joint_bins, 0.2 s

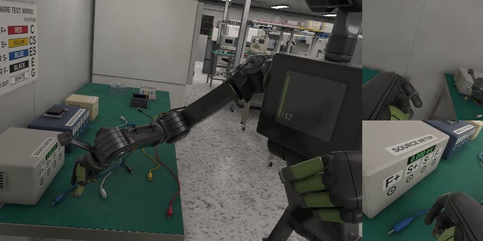R joints 44 23 -42 75 3 -108 129, 575 -318 45, 33 -6 -94, -22 -97 -2, 23, tips 16 20 107, 17 72 108, 6 44 74, -10 40 67, -22 39 60. L joints 25 71 -8 119 -72 53 -143, 423 204 332, -10 -81 -58, -98 18 -8, 13, tips 17 -27 106, 18 -66 107, 6 -43 73, -10 -40 65, -21 -39 59. Torso joints 441. Base. Camera 779 401 512, -57 -76 -31, -82 56 13

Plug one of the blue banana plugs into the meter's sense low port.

133 123 129 113 129 130 127 48 128 128 128 128 125 128 128 128 128 128 128 128 128 128 128 127 128 130 127 132 130 125 37 128 128 128 128 128 128 128 128 128 128 128 128 128 128 128 128 128 128 128
